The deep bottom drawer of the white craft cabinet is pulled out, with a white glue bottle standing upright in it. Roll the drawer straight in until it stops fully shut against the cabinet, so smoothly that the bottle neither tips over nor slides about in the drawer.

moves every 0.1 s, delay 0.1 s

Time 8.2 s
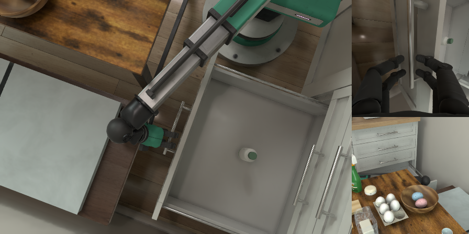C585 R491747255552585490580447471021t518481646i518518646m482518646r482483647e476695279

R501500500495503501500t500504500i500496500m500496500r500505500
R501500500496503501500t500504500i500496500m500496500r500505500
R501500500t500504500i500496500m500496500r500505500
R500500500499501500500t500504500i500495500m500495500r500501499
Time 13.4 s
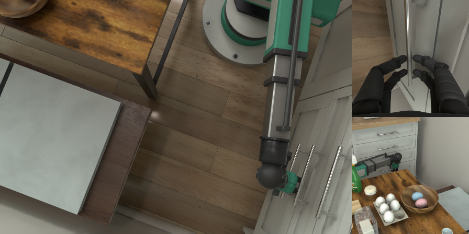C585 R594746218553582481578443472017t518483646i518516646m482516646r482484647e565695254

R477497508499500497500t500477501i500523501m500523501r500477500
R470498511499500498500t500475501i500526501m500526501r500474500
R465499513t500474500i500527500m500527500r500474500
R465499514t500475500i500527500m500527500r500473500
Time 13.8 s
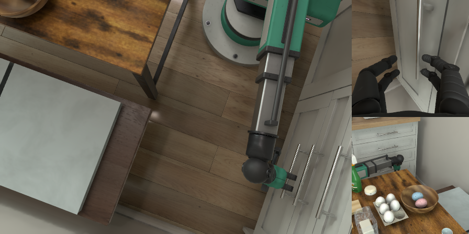C585 R583745221556581480576441473069t518456647i518541647m482541647r482458647e552695259

R467500513t500473499i500527499m500527499r500473499
R474500510t500483500i500520499m500520499r500480499
R481500507
R488500504t500498500r500497500
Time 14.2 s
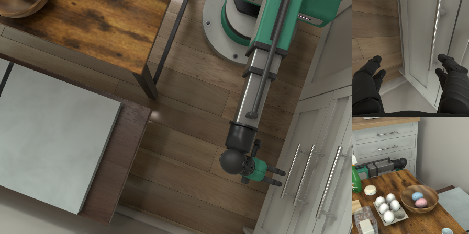C585 R570745226556580480576440473126t518427647i518572647m482572647r482427647e542695263

R495501502
R499500500
R500500500
Rt500501500
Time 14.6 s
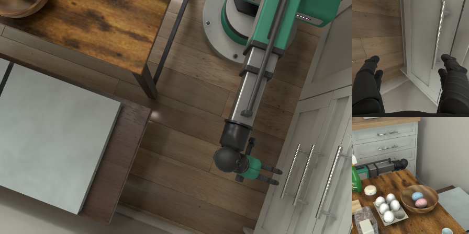C585 R567745227556580480576441473126t518425647i518574646m482574646r482426647e541695263

R500500500
hold
hold
hold
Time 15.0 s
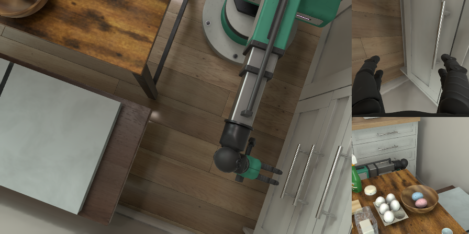C585 R567745227556581480576441473126t518426647i518574646m482574646r482426647e541695263

hold
hold
hold
hold
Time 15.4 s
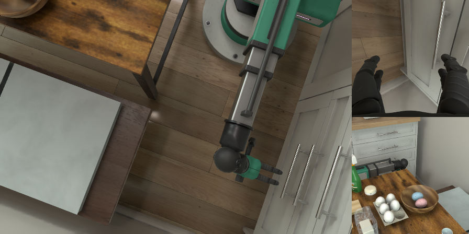C585 R567745227556581480576441473126t518426647i518574646m482574646r482426647e541695263

hold
hold
hold
hold
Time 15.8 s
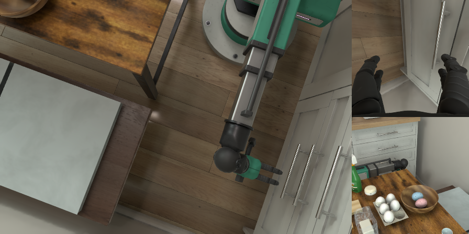C585 R567745227556581480576441473126t518426647i518574646m482574646r482426647e541695263

hold
hold
hold
hold
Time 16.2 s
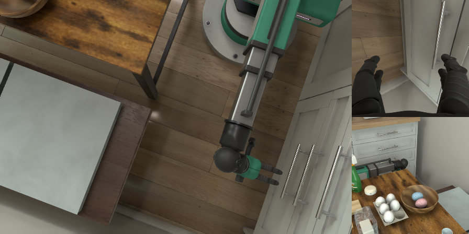C585 R567745227556581480576441473126t518426647i518574646m482574646r482426647e541695263

done
